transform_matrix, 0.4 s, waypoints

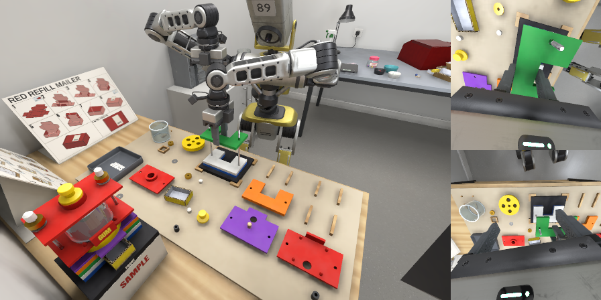R 292 -176 1112, 0 0 -100, 0 100 0, 110. L 435 -94 985, 0 0 -100, -98 21 0, 39. Base. Camera 980 126 1398, -73 -27 -62, -33 94 -3
right matrix: -1.000 0.001 0.000 0.292 0.001 1.000 0.001 -0.176 0.000 0.001 -1.000 1.112; gripper: 0.110
left matrix: -0.212 -0.977 -0.001 0.435 -0.977 0.212 -0.001 -0.094 0.001 0.001 -1.000 0.985; gripper: 0.039
base: 0.000 0.000 0.000

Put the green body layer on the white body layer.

right matrix: -1.000 0.001 0.000 0.293 0.001 1.000 0.001 -0.176 0.000 0.001 -1.000 1.112
left matrix: -0.200 -0.980 -0.003 0.435 -0.980 0.200 -0.011 -0.094 0.011 0.001 -1.000 0.915; gripper: 0.031
